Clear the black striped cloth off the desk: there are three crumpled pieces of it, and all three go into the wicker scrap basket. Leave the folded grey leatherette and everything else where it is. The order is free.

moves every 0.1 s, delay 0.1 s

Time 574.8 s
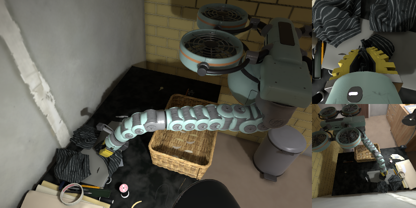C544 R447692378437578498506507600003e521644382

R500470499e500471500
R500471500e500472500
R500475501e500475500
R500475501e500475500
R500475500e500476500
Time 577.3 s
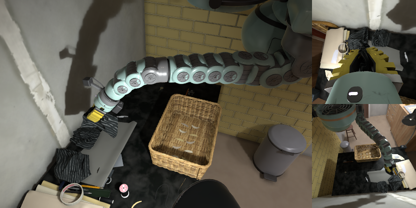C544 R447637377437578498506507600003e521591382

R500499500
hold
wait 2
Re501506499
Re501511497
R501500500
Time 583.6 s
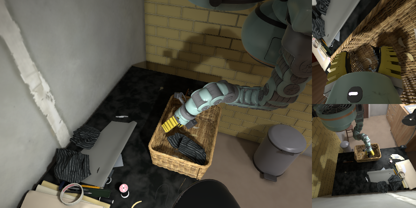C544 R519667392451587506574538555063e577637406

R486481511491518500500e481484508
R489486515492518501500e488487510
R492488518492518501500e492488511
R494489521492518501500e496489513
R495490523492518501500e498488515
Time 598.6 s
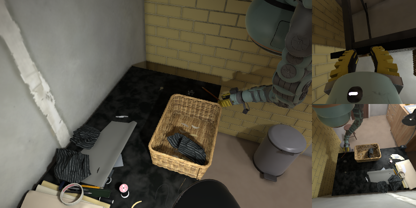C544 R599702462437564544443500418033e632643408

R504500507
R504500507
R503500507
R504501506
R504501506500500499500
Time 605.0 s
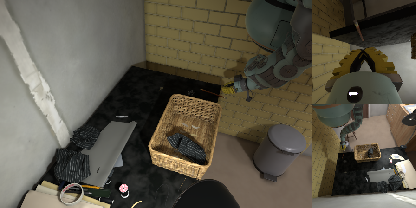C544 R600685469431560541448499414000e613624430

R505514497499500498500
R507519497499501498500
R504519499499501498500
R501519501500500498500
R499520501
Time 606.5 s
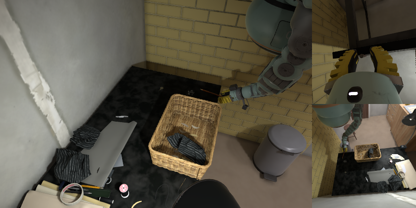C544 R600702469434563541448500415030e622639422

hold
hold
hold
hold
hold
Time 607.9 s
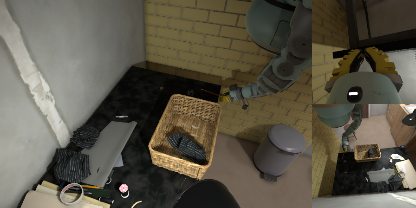C544 R600702469434563541448500415002e622639423

hold
hold
hold
R499497499e492496505
R498492500
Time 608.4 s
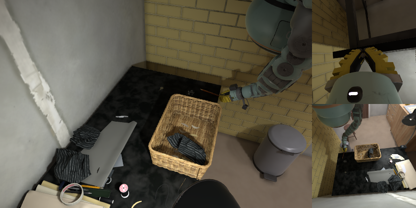C544 R600702469434563541448500415001e622639423

R497488502
R496488502
R496489501
R497490501
R497493501
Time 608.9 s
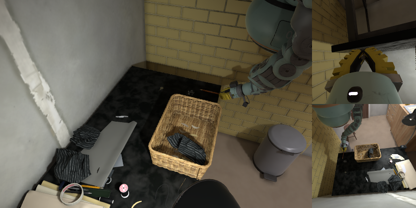C544 R599696470434563541447500415000e614632428

R499497500
hold
hold
hold
R502505500500500500500
R503509499
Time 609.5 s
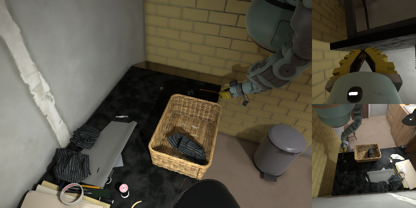C544 R598695470434563541448500415000e614632428

R504512499
R502512498
R503512499e515512491
R503511499
hold
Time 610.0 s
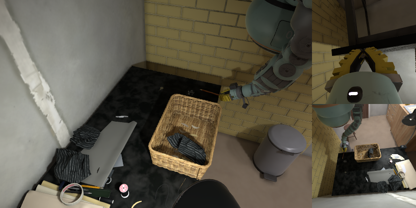C544 R600702469433563540448500415000e622639423

R501502500
hold
hold
R501501500500500500511
hold
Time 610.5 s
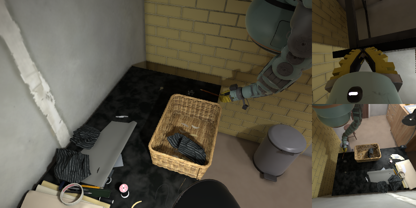C544 R600702469433562541448500415001e623639423

hold
hold
hold
hold
R500501500
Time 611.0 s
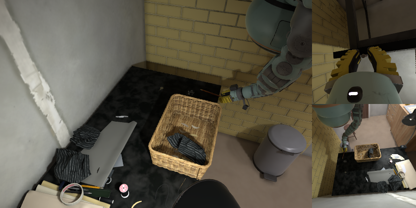C544 R600703469433563541448500415019e623639423

R502504499
R502504500500500499500
hold
hold
hold
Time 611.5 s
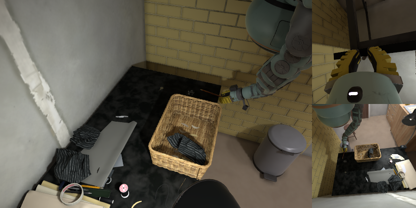C544 R600704469434563541448500415019e623640423

hold
R500500499500500500481
hold
hold
hold
hold
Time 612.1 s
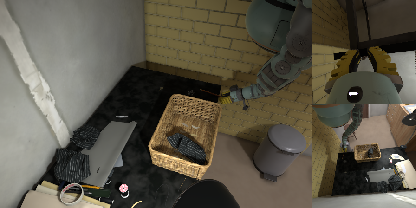C544 R600704469434563541448500415015e623640423

hold
hold
hold
hold
hold
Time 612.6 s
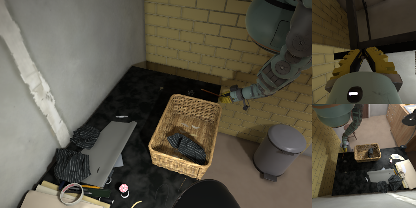C544 R600704469434563541448500415005e623640423

R498497499499500501500e494496504
R497492499e487492505
R496486501500500500500e482489506
R498483503
R497481503
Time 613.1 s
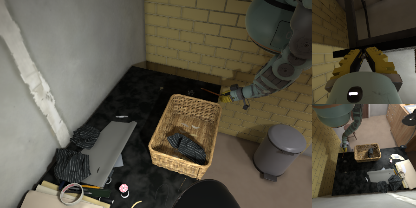C544 R600700469434563541447500415005e617635426

R496481502
R496483501
R498490501
hold
hold
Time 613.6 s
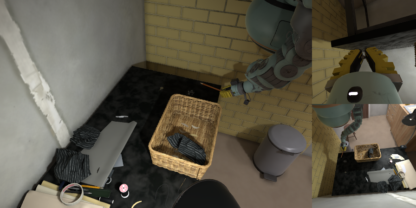C544 R599693470434563541448500415005e612630429

hold
R477499502502494500500
R454498504504487500500
R438497505506483500500
R441496506506484500500
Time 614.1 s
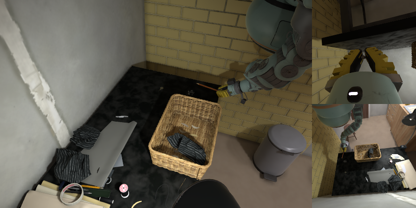C544 R588692471429562535458503409005e606630430

R444496505506483499500
R444494505507483500500
R447492505509484499500e485503504
R451490505510485498500e486501506
R454487506512485497500e484498507
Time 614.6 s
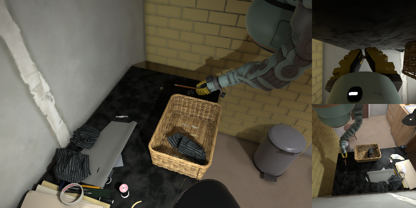C544 R560690473422560520486515402005e598631432

R456484507512485498500e482494509
R457482506513485498500e476490511
R457479506513485497500
R457479503513485497500
R459480502513486497500
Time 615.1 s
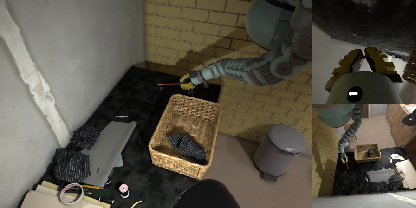C544 R537681476421560512513535407005e586626438

R460480500513486498500
R459479499514487498500
R459477498515487498500
R460478496515487498500
R460477494515487498500
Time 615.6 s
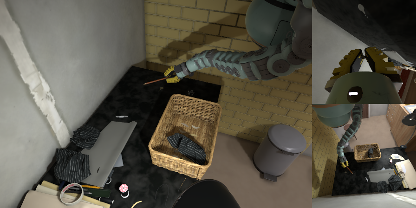C544 R517671476421561507536555424005e573620440

R461476494515487499500
R462476491515487498500
R464476491515488498500
R464475489515488499500
R465476488516489500500
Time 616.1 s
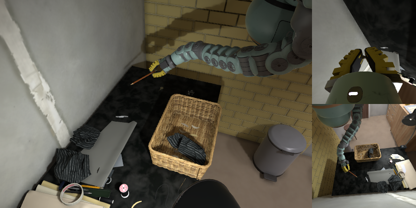C544 R497659473422562505552570451005e560611439

R465474488517490500500
R463473485517489500500
R464473484516489500500
R467474484516489500500
R468473482517490500500
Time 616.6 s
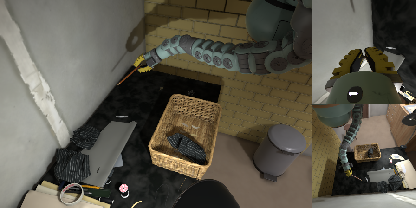C544 R479646466421560507559579483005e548604434

R468471481517490500500
R469473479517490500500
R471472479517490501500
R472472479517491501500
R473472478517491501500
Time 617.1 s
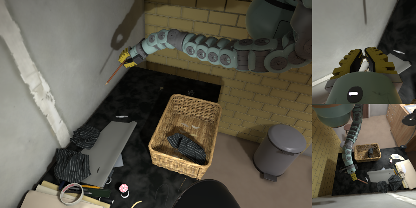C544 R464632457419557510558579518005e538595426

R473472477518492502500
R474472477518492502500
R475472475518492502500e486487484
R477470474518491502500e488488485
R480470471518491502500e490492481
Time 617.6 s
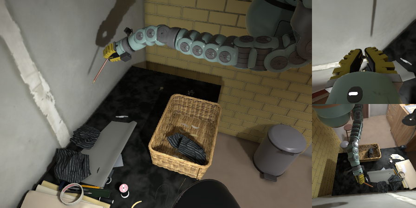C544 R450618445416552515551570550005e531587418

R483471469517491503500
R484471467517492504500
R485469467518492505500
R485470464518492505500
R485469464517493505500
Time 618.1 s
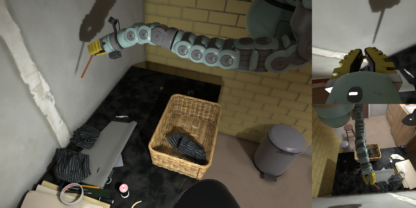C544 R441603429411542516538553576005e527585407

R484469463517493505500
R484469461517492505500
R485468460518492504500e492479481
R486468461517492504500e494472485
R490478474512495503500e496477490
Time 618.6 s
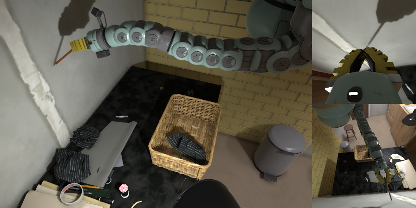C544 R433587410406530515524529593000e523576396

hold
R500501500
hold
hold
hold
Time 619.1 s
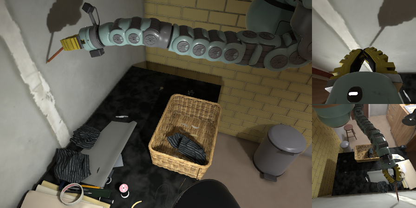C544 R432584405405528514520523595000e522574395

R499500500500499501500
hold
R499500500
hold
hold
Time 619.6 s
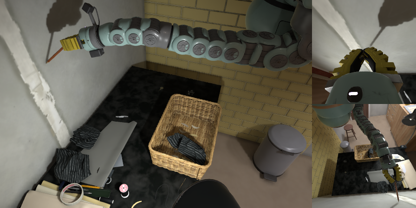C544 R432584405405527513519523595000e522573395

R502503499499500495500
R505505498499500491500
R507506498498500489500
R508507499498500488500
R508507499498500489500
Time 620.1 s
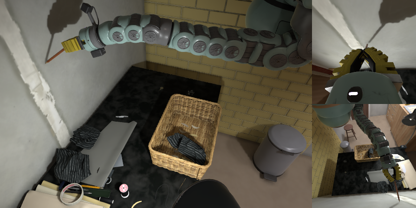C544 R434586404408538512522523595000e522569395

R509508498499500489500
R511509498499500489500
R511507499499500489500
R510506499499500489500e501488499
R511505499499500490500e500492499
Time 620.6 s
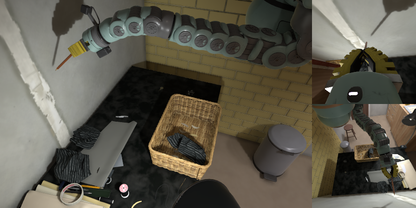C544 R438589404417554511526520594000e523564395

R511505498499500490500e500497497
R511506499498500491500e498497497
R507502498499500494500e499493498
Re500494500
hold
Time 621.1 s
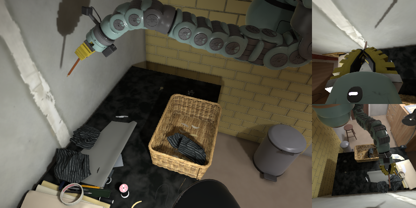C544 R443592403425566510529518594000e523563395

R499499500
hold
R500500500
hold
hold
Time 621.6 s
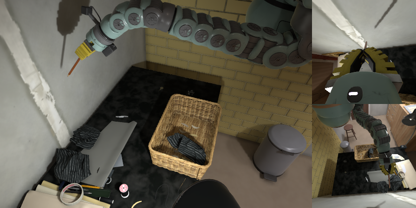C544 R443591403425566510529518594000e523562395

R500503501
R500507500e499509499
R500512500e499514498
R500516499e500517499
R500519501e500520500
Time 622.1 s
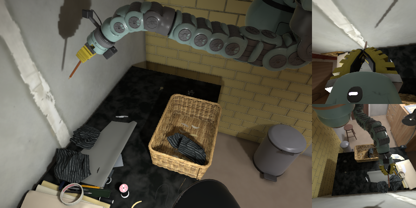C544 R443595403426566510528518594000e523567394

R500524501e500524500
R500529500e500530500
R500531500e500533500
R500529500e500530500
R500525500e500526500
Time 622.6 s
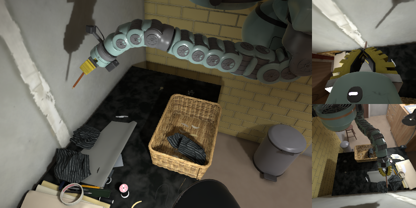C544 R443609403425566510529518594000e523582394

R500525500e500525500
R500525500e500525500
R500525500e500525500
R500524500e500524500
R500525500e500525500
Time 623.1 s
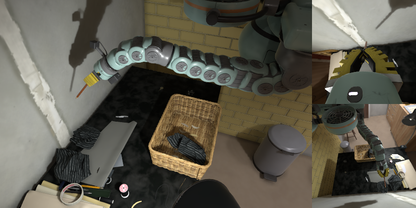C544 R443621403425566510529518594000e523594394

R500525500e500525500
R500524500e500524500
R500523500e500523500
R500523500e500523500
R500523500e500523500
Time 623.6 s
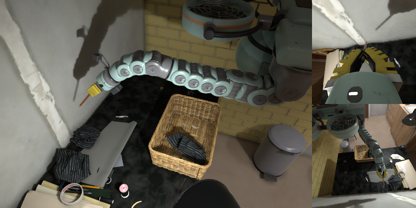C544 R443633403425566510529518594000e523606394

R500524500e500524500
R500523500e500524500
R500522500e500522500
R500520500e500520500
R500522500e500521500
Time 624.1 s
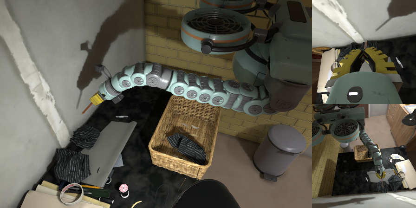C544 R443645403425566510529518594000e523618394

R500522500e500522500
R500520500e500520500
R500515500e500515500
R500511500e500510500
R500506500
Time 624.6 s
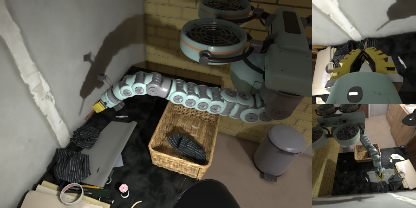C544 R443654403425566510529518594000e523626395

hold
hold
hold
R500500500
hold
R497504498500500502500
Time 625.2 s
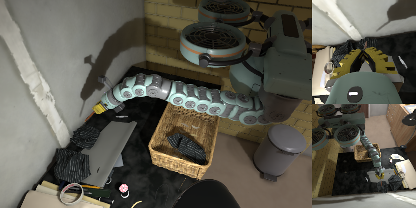C544 R443655403425566510529518594000e523627394

R488519493501499508500
R481532490501498512500
R485534492501498510500
R492527498501499508500
R496523500501500505500e501523502
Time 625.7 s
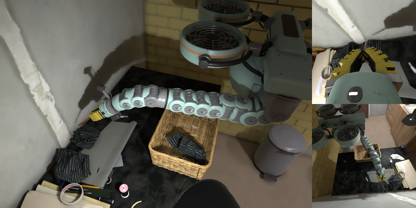C544 R437665400417556509524520595000e522638393

R499523501500500504500e503514505
R499521500e500511503
R500519500e502512500
R501517499500500499500e500510498
R504509500500500496500e499500500
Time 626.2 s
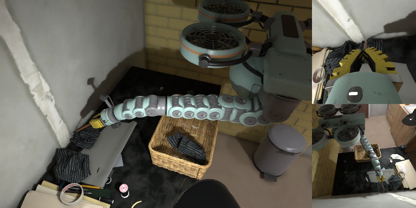C544 R437676400415552509523521595000e522644393

R508500499499500492500e500488503
R512490499499500488500
R515487499499500485500
R518486498498500484500e499476499
R519487497498500485500e501484500
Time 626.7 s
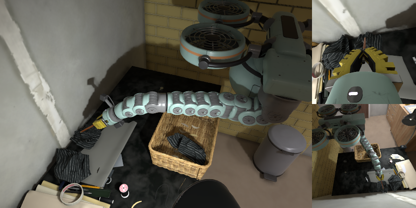C544 R442674400425565508527518595000e522635394

R518490497499500487500e501486499
R511495498499500491500e500488498
R504498499e499493498
Re499499498
Re500497500
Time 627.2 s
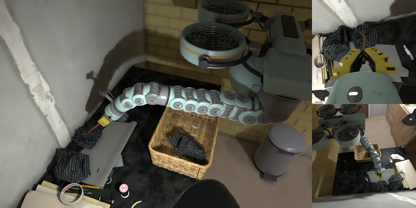C544 R447670399435576507529516594000e522631393

hold
hold
hold
hold
R500500501
